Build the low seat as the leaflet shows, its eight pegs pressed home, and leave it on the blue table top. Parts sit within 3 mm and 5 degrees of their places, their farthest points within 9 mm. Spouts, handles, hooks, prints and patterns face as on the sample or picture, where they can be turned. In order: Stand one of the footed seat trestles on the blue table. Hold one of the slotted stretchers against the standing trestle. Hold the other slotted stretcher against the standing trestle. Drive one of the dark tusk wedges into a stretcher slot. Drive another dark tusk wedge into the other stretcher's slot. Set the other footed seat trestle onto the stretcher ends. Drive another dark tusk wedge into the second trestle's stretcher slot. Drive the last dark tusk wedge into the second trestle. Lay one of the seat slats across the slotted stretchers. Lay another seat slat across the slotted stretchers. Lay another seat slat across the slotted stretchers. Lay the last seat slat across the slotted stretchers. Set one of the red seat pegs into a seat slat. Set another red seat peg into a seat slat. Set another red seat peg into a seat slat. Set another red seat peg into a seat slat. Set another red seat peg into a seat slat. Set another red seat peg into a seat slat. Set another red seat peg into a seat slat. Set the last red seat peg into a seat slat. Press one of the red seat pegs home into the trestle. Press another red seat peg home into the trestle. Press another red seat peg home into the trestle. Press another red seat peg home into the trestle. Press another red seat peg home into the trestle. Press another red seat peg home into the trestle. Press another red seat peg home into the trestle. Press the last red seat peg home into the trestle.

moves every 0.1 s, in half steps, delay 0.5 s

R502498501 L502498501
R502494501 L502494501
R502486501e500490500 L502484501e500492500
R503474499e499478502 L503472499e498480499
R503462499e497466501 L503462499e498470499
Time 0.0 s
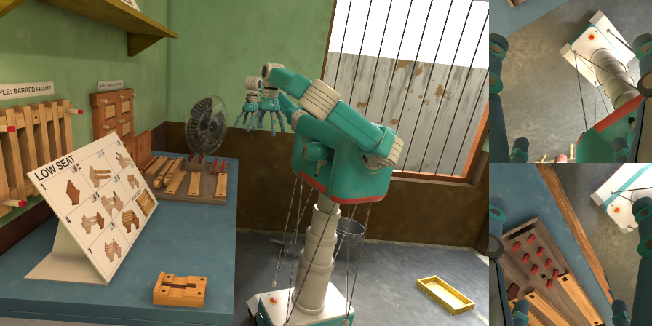C518 R517568616501600500530500405126t500427623i572500623m500572623r428500623e555528677 L530553525500600500469500595126t500573623i573500623m500427623r427500623e559515460

R502454501e497460501 L502456501e499462502
R500444500e496458500 L502448501e502458504
R500444500e496462500 L502446501e502458504
R503450499e496464500 L502450501e501460503
R502458501e497464501 L502456501e500462500
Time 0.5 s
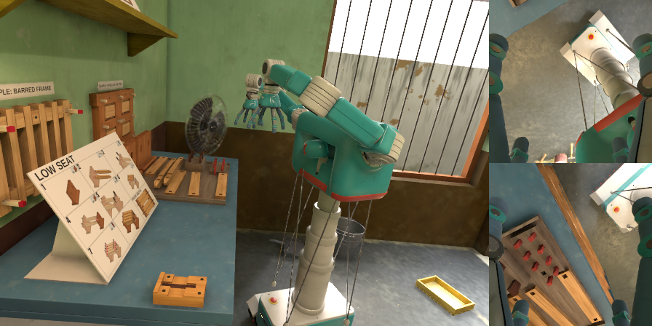C518 R517565616501600500530500405126t500427623i572500623m500572623r428500623e555526677 L530549525500600500469500595126t500573623i573500623m500427623r427500623e559513460

R500458500e499462502 L500456500e500460500
R502454501e498460499 L501452498e502458501
R502456501e500462500 L503456499e500460500
R503456499e498462499 L502458501e500462500
R502458501e497462501 L502458501e500462500
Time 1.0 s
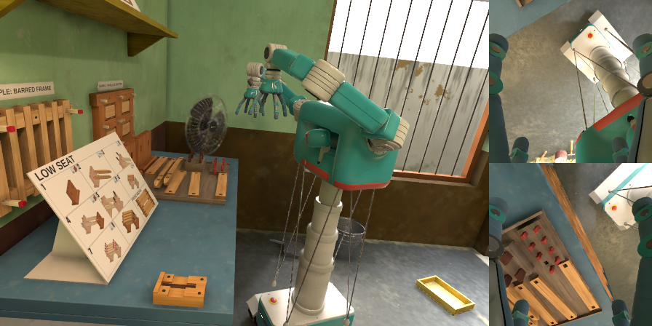C518 R517551616501600500530500405126t500427623i572500623m500572623r428500623e554515677 L530536525500600500469500595126t500573623i573500623m500427623r427500623e560502461

R500454500e497460501 L500454500e500460500
R500456500e498460499 L500458500e500462500
R503460499e500464500 L502462501e500464500
R503462499e499466502 L502462501e498466499
R502458501e497464501 L502456501e498462499
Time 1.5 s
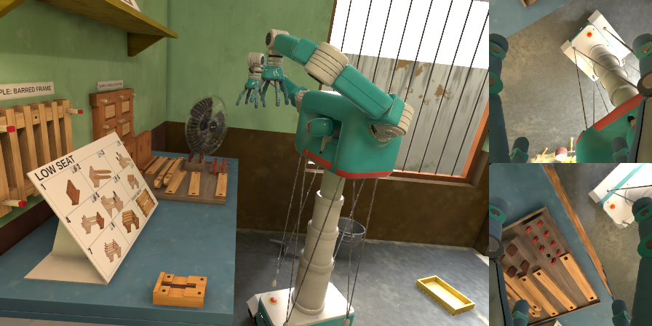C518 R517540616501600500530500405126t500427623i572500623m500572623r428500623e553504677 L530524525500600500469500595126t500573623i573500623m500427623r427500623e560491461

R502458501e499460502 L502456501e498460499
R502466501e502458501 L503466499e498466496
R503476499e502472501 L503478499e498478496
Re500490500 L500488500
R500496500
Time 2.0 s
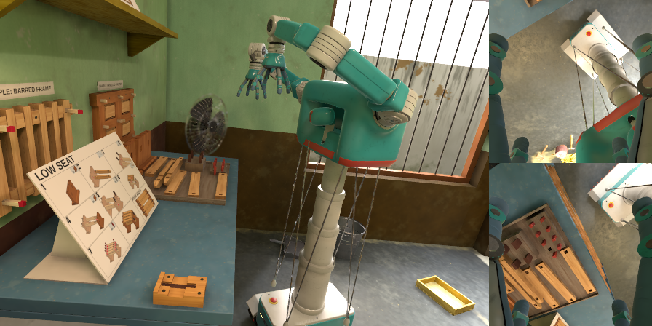C518 R517529616501600500530500405126t500427623i572500623m500572623r428500623e552494677 L530513525500600500469500595126t500573623i573500623m500427623r427500623e560480461

L502496501
hold
hold
hold
B500500504
